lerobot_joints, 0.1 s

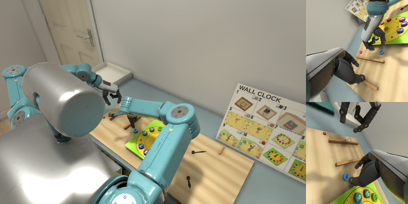R joints 109 -4 -107 92 60 -58 75, 476 148 81, -1 0 -100, 82 57 -1, 21, tips 15 22 124, 15 72 125, 6 44 74. L joints 133 77 -121 123 89 -49 10, 474 287 148, 0 0 -100, -81 58 0, 19, tips 15 -23 125, 16 -71 125, 6 -43 74. Torso joints 228. Base. Camera -8 -421 801, 58 52 -62, 64 -77 -4
{"right_j1.pos": 108.6, "right_j2.pos": -4.0, "right_j3.pos": -106.5, "right_j4.pos": 91.6, "right_j5.pos": 59.9, "right_j6.pos": -57.7, "right_j7.pos": 74.7, "right_grip.pos": 22, "right_thumb_x.pos": 14.8, "right_thumb_y.pos": 21.8, "right_thumb_z.pos": 124.3, "right_index_x.pos": 15.4, "right_index_y.pos": 71.6, "right_index_z.pos": 125.3, "right_middle_x.pos": 5.9, "right_middle_y.pos": 43.8, "right_middle_z.pos": 74.1, "left_j1.pos": 132.9, "left_j2.pos": 77.4, "left_j3.pos": -121.4, "left_j4.pos": 122.5, "left_j5.pos": 89.3, "left_j6.pos": -49.4, "left_j7.pos": 9.9, "left_grip.pos": 20, "left_thumb_x.pos": 14.7, "left_thumb_y.pos": -23.3, "left_thumb_z.pos": 124.8, "left_index_x.pos": 15.6, "left_index_y.pos": -71.0, "left_index_z.pos": 125.0, "left_middle_x.pos": 6.0, "left_middle_y.pos": -43.1, "left_middle_z.pos": 74.0, "t1.pos": 228.0, "forward.pos": 0.0, "left.pos": 0.0, "turn_left.pos": 0.0}

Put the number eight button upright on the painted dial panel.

{"right_j1.pos": 106.8, "right_j2.pos": -3.8, "right_j3.pos": -106.0, "right_j4.pos": 91.2, "right_j5.pos": 58.4, "right_j6.pos": -58.2, "right_j7.pos": 74.2, "right_grip.pos": 21, "right_thumb_x.pos": 14.9, "right_thumb_y.pos": 22.2, "right_thumb_z.pos": 124.3, "right_index_x.pos": 15.3, "right_index_y.pos": 71.5, "right_index_z.pos": 125.3, "right_middle_x.pos": 5.8, "right_middle_y.pos": 43.2, "right_middle_z.pos": 73.6, "left_j1.pos": 133.0, "left_j2.pos": 77.3, "left_j3.pos": -121.4, "left_j4.pos": 122.5, "left_j5.pos": 89.3, "left_j6.pos": -49.4, "left_j7.pos": 9.9, "left_grip.pos": 20, "left_thumb_x.pos": 14.7, "left_thumb_y.pos": -23.3, "left_thumb_z.pos": 124.8, "left_index_x.pos": 15.4, "left_index_y.pos": -70.7, "left_index_z.pos": 124.9, "left_middle_x.pos": 5.7, "left_middle_y.pos": -43.2, "left_middle_z.pos": 73.6, "t1.pos": 227.6, "forward.pos": 0.0, "left.pos": 0.0, "turn_left.pos": 0.0}
